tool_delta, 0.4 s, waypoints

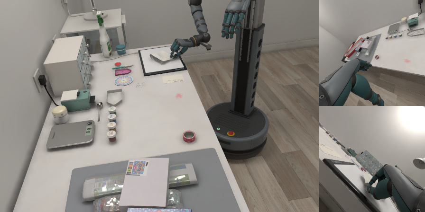R 16 692 1463, -70 69 -18, -61 -72 -33, 0, tips 15 39 123, 16 54 125, 7 44 66, -10 42 59, -21 41 54. L 251 410 1065, 0 100 0, 62 0 79, 96, tips 15 12 123, 21 -106 124, 4 -106 125, -13 -107 122, -28 -104 102. Camera 1459, -5 58 82, 100 9 0

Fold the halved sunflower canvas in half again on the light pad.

R499509497521501497505t500492501i499509501m500500505r500497505l501498504 L500500500500500500500
